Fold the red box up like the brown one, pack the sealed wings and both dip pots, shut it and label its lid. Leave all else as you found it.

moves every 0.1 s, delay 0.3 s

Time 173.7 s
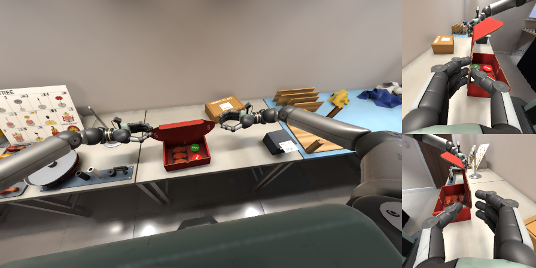C552 R529624366402517494494499600024t500478645i523520646m500520646r477520646e623575297 L440624351595518524524502403000t500509644i523495646m500494646r477493646e365575258 E491552

R475499495501499500500t500501500i500500501m500499500r500499500 Lt500488495m500509496r500506498
R485499495t500504499i500499500m500498500r500498500 Lt500489495i500504498r500505498
Rt500499500i500501500m500501500r500501500 Lt500490495m500508496
Rt500503499i500498499m500498499r500498499
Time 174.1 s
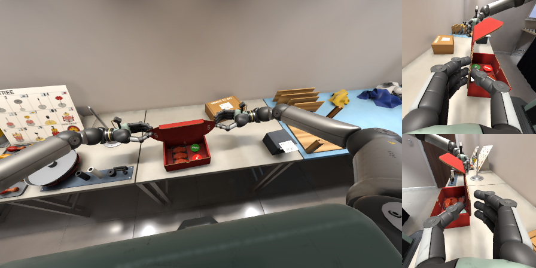C552 R521623366402516491490496599018t500481644i523517646m500517646r477517646e619576301 L440624351595518524524502403000t500509644i523495646m500494646r477493646e365575258 E491552

Rt500500501i500499500m500499500r500499500 Lt500491496r500504498
Rt500503501i500496501m500496501r500496501 Li500504499m500508497
R500499499t500503501i500496501m500497501r500497501
Rt500504500i500495500m500496500r500495500
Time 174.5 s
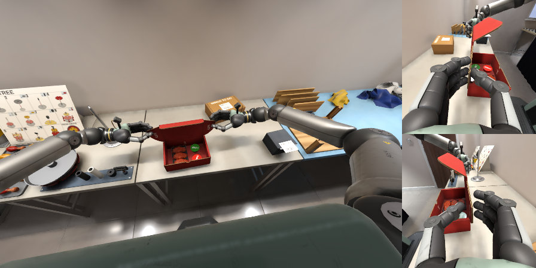C552 R517623365402517491490496599015t500483644i523517646m500515646r477516646e619577302 L440624351595518524524502403000t500510644i523494646m500494646r477493646e365575258 E491552

Rt500505500i500494500m500494500r500494500
Rt500505500i500494500r500494500
Rt500505500i500494500m500495500r500494500
Rt500505500i500494500m500495500r500495500
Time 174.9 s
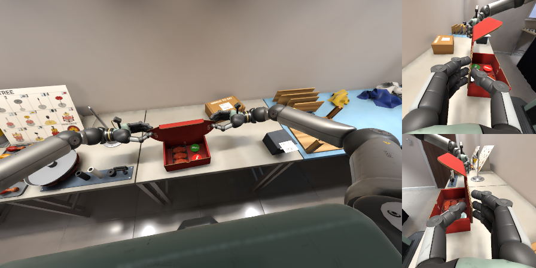C552 R517623365402517491490496599008t500486645i523513647m500512647r477512647e619577302 L440624351595518524524502403000t500510644i523494646m500494647r477493646e365575258 E491552

Rt500501499i500499499m500499499r500499499
Rt500504498i500498499m500497498r500497498
Rt500508496i500497498m500495497r500495497
Rt500511495i500496498m500494497r500494497
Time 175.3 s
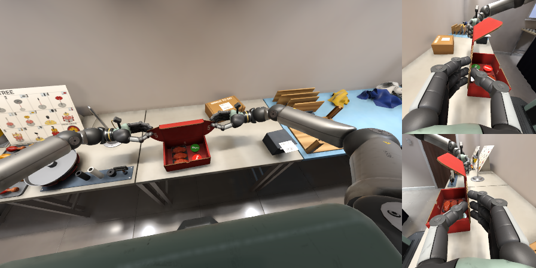C552 R517623365402517491490496599000t500490645i523506647m500508648r477507648e619577302 L440624351595517524524502403000t500510644i523494646m500494647r477493646e365575258 E491552

Rt500510495
Rm500494498r500494498
hold
Rt500509496
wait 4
R501500499
hold
hold
R502500494500505500500 L502500494500494500500
R502501489499512500500 L504501489500487500500
R501501482499520500500e526504464 L507501482501479501500
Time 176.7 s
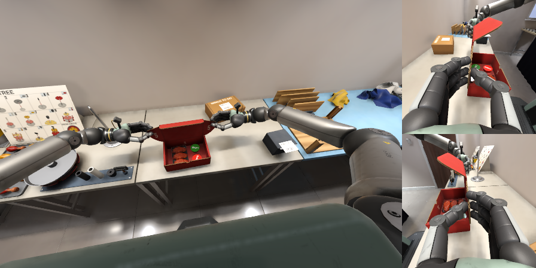C552 R517623365402517491490496599000t500491644i523504645m500507647r477507647e619577302 L440624351595517524524501403000t500510644i523494647m500494647r477493646e365575258 E491552

R500502477498527501500e528502458 L511502478501472500500
R495503473497531503500i500499500r500492496e524502459 L517503476500468498500
R488503471497533504500 L523503477499466496500
R482504473497534506500 L529503481500465495500
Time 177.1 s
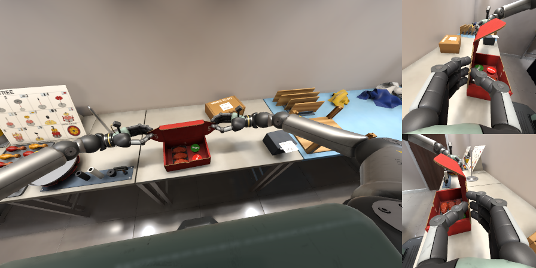C552 R517623362402517507506496600000t500491644i523504645m500507647r477507647e626579292 L441624348590518541541502409000t500510644i523495646m500494647r477493646e361575246 E491552

R479504476497534507500 L531503486500465494500
R480504482497529506500 L527503492500469494500i500505498r500502500e527558507
R482505487498524505500 L524504495501474495500
R489509487501516503500 L518508492503482497500
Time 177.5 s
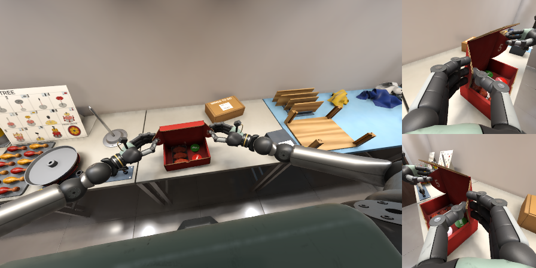C551 R513624353415513551552500586000t500490645i523505646m500507647r477507646e633582278 L448625340560514579580500440000t500511645i523494647m500494647r477493646e360578234 E491552

R495516484504508502500 L513514487505491499500
R499521483506502502500 L510519485506498501500
R501523484507498501500e494510492 L508522484507501502500
R502524486507496500500t500512494m500495498r500493497 L506524486507504503500
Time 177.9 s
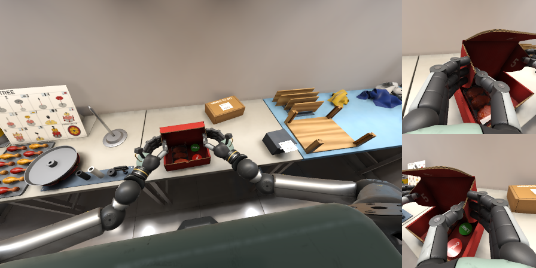C551 R508625347438508578578506562000t500489645i523506646m500507646r477508647e623601273 L456626338526509596596494474001t500512645i523493646m500493647r477492647e373602235 E491552

R503522489506495500500 L504522489506506503500
R501514493503496500500 L504515493
R499506497
R498502499 L504502499499502501500
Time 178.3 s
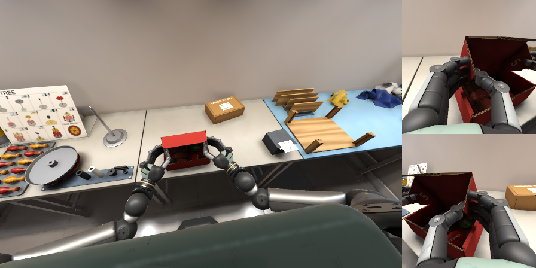C551 R509633341438498578578501562001t500489645i523506646m500507646r477508647e621607269 L458634332524498597597498476001t500512645i523493646m500493647r477492647e378609232 E491552

hold
hold
Rt500509496i500497500m500496499r500493498
Rt500503499i500499500m500499500r500498500 Li500504499m500508496r500504498
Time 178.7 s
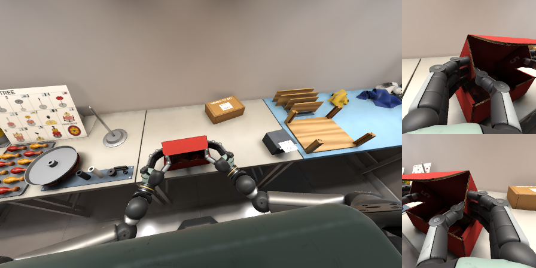C551 R510636340436495577577499564001t500489645i523506646m500507646r477509647e620607268 L458637330527495596596500473001t500512645i523493646m500493647r477492647e378609230 E491552

Rt500499500i500501500m500501500r500501500
hold
Ri500501500m500501500
Rt500500499i500501500m500501500r500501500
Rt500498499i500503500m500503499r500503499
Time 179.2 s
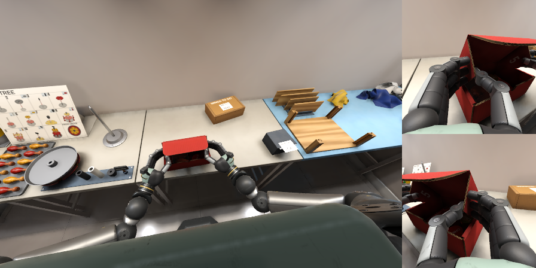C551 R509636339436495576577499564003t500488646i523507646m500508647r477510648e620607268 L458637330527495596596501473001t500512645i523493646m500493647r477492647e378609230 E491552

Rt500497499 L503501499
Rt500498500r500502500
Rm500501500
R500499498t500498500i500503500m500503500r500503500
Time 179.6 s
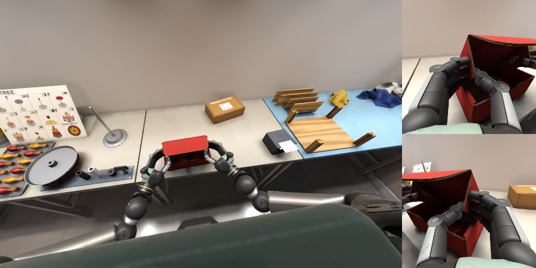C551 R509637339435495576576499565006t500487645i523509646m500510647r477511647e621607268 L458637330528495596596501472001t500512645i523493646m500493647r477492647e378609230 E491552

R502494490t500495500i500508500m500506500r500505500
R506490481t500492500i500513500m500509500r500508500
R513489478499497499500t500490500i500516500m500512501r500511500
R520489481496493498500t500489500i500512500m500512500r500513499
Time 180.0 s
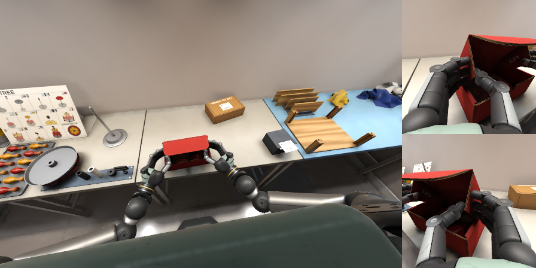C551 R509637339435496576576499565012t500484645i523513646m500514646r477515647e621607268 L458637329528495596596501472001t500512645i523494646m500493646r477492647e378609230 E491552

R533490487493487495500t500488499i500509500m500511500r500512499 Lt500488494i500502500m500508497r500505498
R542490492491481492500t500488500i500508501m500511500r500511500
R540489497496476488500t500487500i500510500m500511500r500510500
R530487500503473484500t500487500i500511500m500511500r500511500
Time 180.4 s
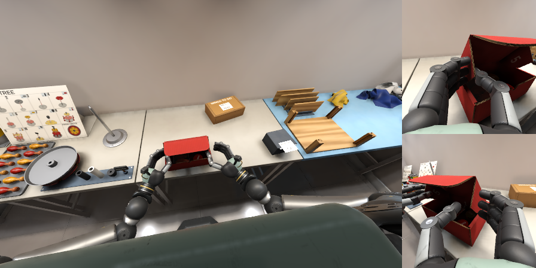C551 R516632330430501571571501570036t500473645i523529646m500527647r477527647e628598265 L458637330528496596596501472001t500511645i523494646m500493646r477492647e378609230 E491552

R515487505510473483500t500487500i500511500m500512500r500511500
R503487507516475483500t500489500i500509500m500510500r500509500
R497486509519475483500t500493500i500506500r500506500
R496486509519475484500
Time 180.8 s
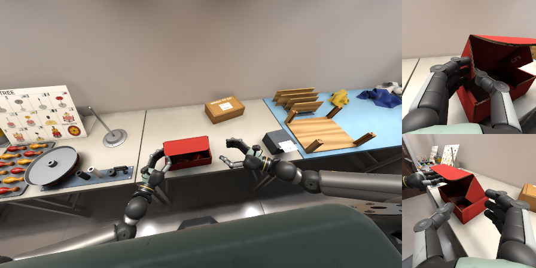C551 R530628329412518543542490590062t500459645i523540646m500540647r477540647e641566265 L458637329528496596596501472000t500511645i523494646m500493647r477492647e378609230 E491552

R496486509520475484500m500501500
R496486507519476484500
R495486507519476484500
R494487507519476483500
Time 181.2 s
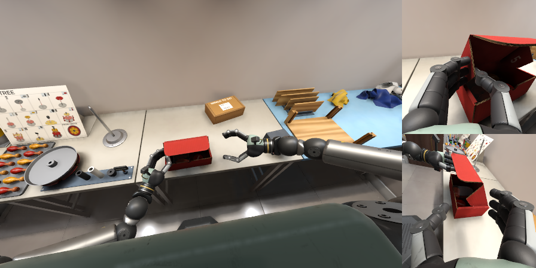C551 R529623332407532516501459591078t500451645i523547647m500547647r477547647e642561268 L458637329528496596596501472000t500511645i523494646m500493647r477492647e378609230 E491552

R494487507519475483500
R494487506519475483500
R492488505519475485500
R488489503519474487500
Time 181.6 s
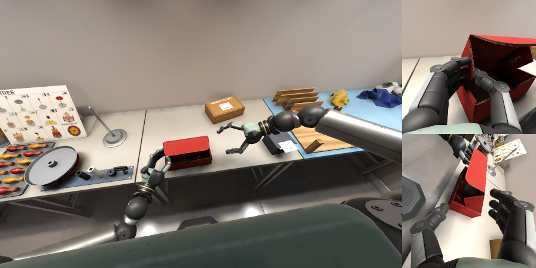C551 R527617335415552495459440568079t500451645i523547647m500548647r477547647e638564278 L458637329528496596596501472000t500511645i523494646m500493647r477492647e378609230 E491552

R483492502519473489500
R479494500518472491500e468486542
R476494499518471492500e468473540
R476494499518471493500e468467536
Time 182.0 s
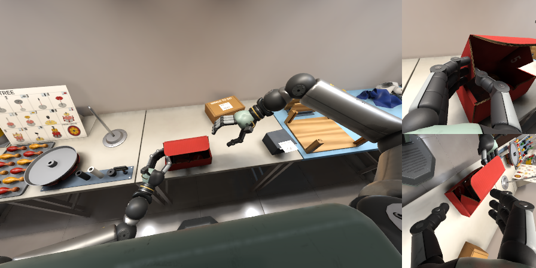C551 R524613337432571484427437527079t500451645i523547647m500548647r477547647e628566295 L458637329528496596596501472000t500511645i523494646m500493647r477492647e378609230 E491552

R476494499518470493500e466463532
R476494499518471494500e465458527 Le499499503
R476494498518471494500e464458522
R476494498518471494500e461461519
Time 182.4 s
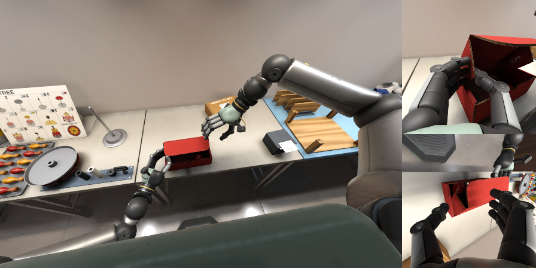C551 R514611337449583478420445476079t500451645i523547647m500548647r477547647e615557311 L458637329528496596596501472000t500511645i523494646m500493646r477492647e378609230 E491552

R477495498518471493500e461462515
R477494498517471493500e459468513
R474496498515470494500e456476512 Li500501500m500507498r500506498
R470501497512469494500e450476510
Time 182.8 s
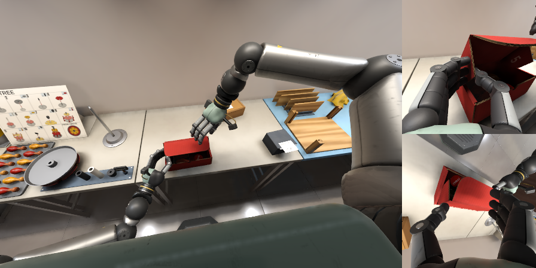C551 R504609337466593483437465431079t500451645i523547647m500548647r477547647e599539321 L459637329528496596596501472000t500511645i523494646m500493646r477492647e378609230 E491552

R464509497503469494500e436479509
R458515497493469492500e421487507
R458519496489471492500e412492500
R461518496489474492500e410495491
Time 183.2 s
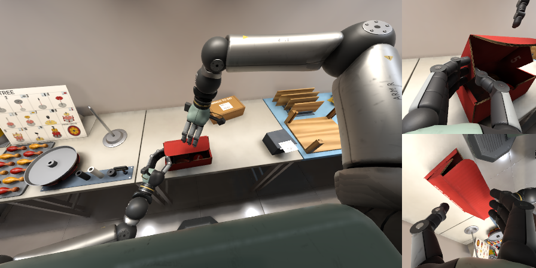C551 R492609337482598490473485405079t500451645i523547647m500548647r477547647e580527326 L459637329528496596596501472000t500511645i523494646m500493647r477492647e378609230 E491552

R470514497491480494500e424502487
R479510497494486496500
R490505498497492499500
hold
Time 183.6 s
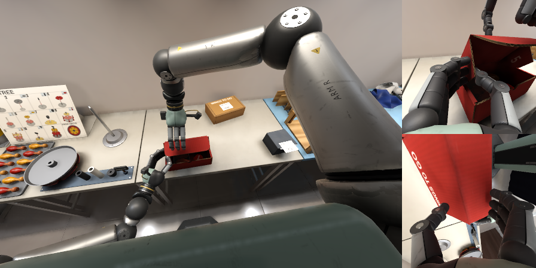C551 R476617336502596471510470405079t500451645i523547647m500548647r477547647e544522326 L459637329528496596596501472000t500511645i523494646m500493647r477492647e379609230 E491552

hold
hold
R504504498500501500500t500502500i500498500m500498500r500498500 Lt500491496i500501500m500505498r500504498
R506508497500503500500t500501500i500499500m500499500r500499500 L501500497t500497499m500502499r500501499
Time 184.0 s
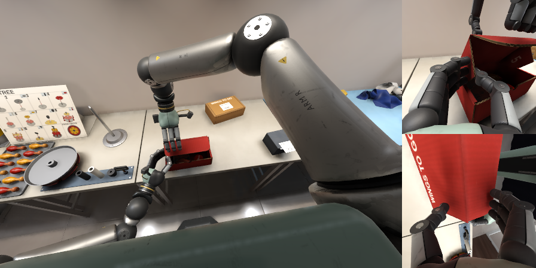C551 R472619335507594467519466408079t500451645i523547647m500548647r477547647e529524323 L459637329528496596596501472000t500511645i523494646m500493647r477492647e379609230 E491552

R505506497t500504500i500498500m500498500r500498500 L503496489t500501500i500499500m500499500r500499500
Rt500501500 L503491480
Rt500499500i500499500m500499500r500499500 L498488476498503500500t500500499i500499500m500499500r500499500
Rt500503500i500497500m500497500r500497500 L492488476496507501500t500500499i500499500m500499500r500499500
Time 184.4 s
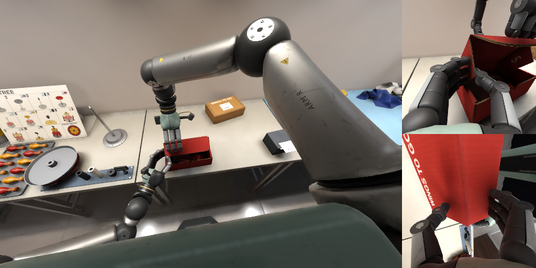C551 R473621335506594466517466407077t500452645i523546647m500547647r477547647e531525324 L459637328528496596596501472002t500512645i523494646m500493647r477492647e379609230 E491552

Rt500505500 L480489478493513502500t500502499i500497500m500497500r500497500
Ri500497500m500497500r500496500 L471491481490519503500t500498499i500500499m500500499r500500499
Rt500505500i500496500m500496500r500496500 L469493485491524508500i500501500m500501500r500501500
R502500500t500504500i500495500m500495500r500495500 L473494491496527513500t500497500i500499500m500499500r500501500
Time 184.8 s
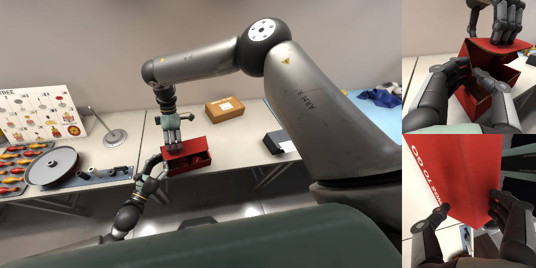C551 R473621334506594466517466407074t500454645i523545647m500546647r477546647e532525324 L457633319535501594594500465007t500515646i523492647m500491647r477490647e372602226 E491552

Rt500498500i500499500m500498500r500498500 L483498500505526517500t500497500m500499500
L495502508512524519500
L501503513516523521500
L502503515517522521500
